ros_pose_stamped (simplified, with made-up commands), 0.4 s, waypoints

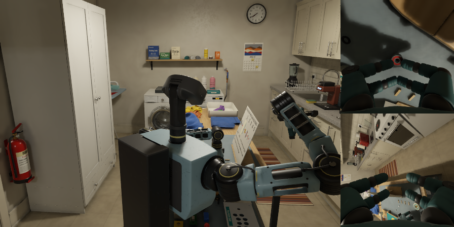R 541 -228 392, 79 0 -61, -57 -36 -74, 30, tips 19 -23 109, 19 23 109, -19 23 109, -19 -23 109. L 534 212 29, 0 0 -100, 29 96 0, 11, tips 19 13 109, 19 -14 109, -19 -6 108, -19 6 108. Base. Camera -523 -665 738, 61 75 -26, 77 -63 -1
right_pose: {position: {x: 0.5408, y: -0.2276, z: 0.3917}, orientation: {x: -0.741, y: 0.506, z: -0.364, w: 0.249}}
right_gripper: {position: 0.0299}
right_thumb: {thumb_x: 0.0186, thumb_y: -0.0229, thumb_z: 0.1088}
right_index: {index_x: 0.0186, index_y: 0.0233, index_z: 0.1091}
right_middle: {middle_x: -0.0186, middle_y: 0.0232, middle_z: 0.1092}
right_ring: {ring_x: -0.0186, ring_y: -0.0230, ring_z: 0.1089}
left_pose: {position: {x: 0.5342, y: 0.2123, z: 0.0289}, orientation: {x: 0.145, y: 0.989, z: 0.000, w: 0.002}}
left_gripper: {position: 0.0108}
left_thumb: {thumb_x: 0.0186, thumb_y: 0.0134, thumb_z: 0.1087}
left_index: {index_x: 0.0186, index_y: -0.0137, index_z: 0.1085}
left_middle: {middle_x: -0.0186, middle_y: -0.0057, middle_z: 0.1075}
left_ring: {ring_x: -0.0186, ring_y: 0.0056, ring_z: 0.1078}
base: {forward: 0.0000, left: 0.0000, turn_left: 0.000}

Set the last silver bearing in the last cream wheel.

right_pose: {position: {x: 0.5412, y: -0.2285, z: 0.3914}, orientation: {x: -0.741, y: 0.506, z: -0.364, w: 0.250}}
right_gripper: {position: 0.0303}
right_thumb: {thumb_x: 0.0186, thumb_y: -0.0228, thumb_z: 0.1084}
right_index: {index_x: 0.0186, index_y: 0.0232, index_z: 0.1092}
right_middle: {middle_x: -0.0186, middle_y: 0.0235, middle_z: 0.1098}
right_ring: {ring_x: -0.0186, ring_y: -0.0233, ring_z: 0.1090}
left_pose: {position: {x: 0.5424, y: 0.1105, z: 0.0692}, orientation: {x: 0.275, y: 0.961, z: 0.000, w: 0.001}}
left_gripper: {position: 0.0000}
left_thumb: {thumb_x: 0.0186, thumb_y: 0.0084, thumb_z: 0.1057}
left_index: {index_x: 0.0186, index_y: -0.0057, index_z: 0.1034}
left_middle: {middle_x: -0.0186, middle_y: -0.0001, middle_z: 0.1037}
left_ring: {ring_x: -0.0186, ring_y: 0.0000, ring_z: 0.1040}
base: {forward: 0.0000, left: 0.0001, turn_left: 0.000}
